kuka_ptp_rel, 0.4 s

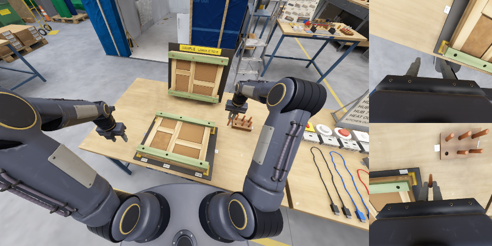R joints -3 43 -16 78 -11 57 12, 556 -293 163, 0 0 -100, -26 -97 0, 11. L joints -12 17 -34 113 -13 46 -12, 381 340 192, 1 0 -100, 0 -100 0, 51. Torso joints 587. Base. Head 0 53. Camera 48 0 773, 61 0 -80, 0 -100 0

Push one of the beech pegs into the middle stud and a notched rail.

R: PTP_REL {A1 -14.10, A2 -6.12, A3 -0.65, A4 14.67, A5 -1.94, A6 -3.95, A7 14.28}
R: GRIP(5.7)
L: PTP_REL {A1 0.03, A2 0.05, A3 0.01, A4 -0.04, A5 0.03, A6 0.00, A7 -0.02}
